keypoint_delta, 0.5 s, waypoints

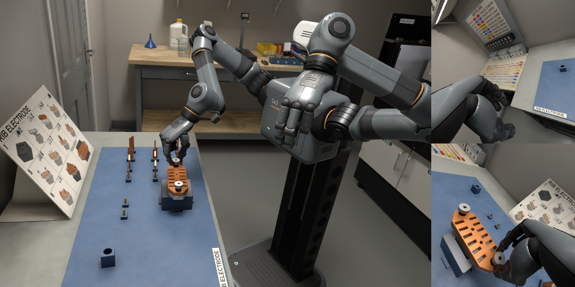R -86 524 899, 2 100 0, -85 2 -53, 9, tips 15 27 123, 25 61 125, 6 44 64, -14 42 56. L 180 274 604, 1 100 0, 52 -1 86, 35, tips 17 -21 124, 26 -72 125, 6 -72 124, -13 -40 67. Base. Camera 650, 4 45 89, 100 -9 0

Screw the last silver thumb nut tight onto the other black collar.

R505500503489501472503500523t503510497i499489496m500500500r500500500 L500500499497500496502500503t500500500i500500500m500500500r500500500 B500500500
